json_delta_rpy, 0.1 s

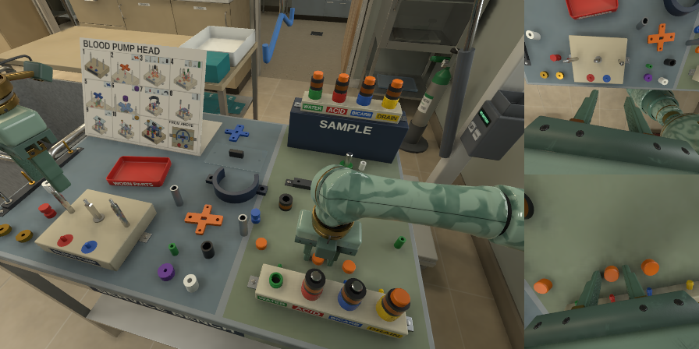R 416 -90 865, 0 0 -100, -17 -99 -1, 38. L 399 366 1082, 0 0 -100, -35 -94 0, 47. Base. Head 5 45. Camera 151 7 1366, 70 6 -71, 9 -100 0

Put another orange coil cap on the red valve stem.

{"right": {"position": {"x": -0.4, "y": 0.0, "z": 0.4}, "grip": 0.12}}
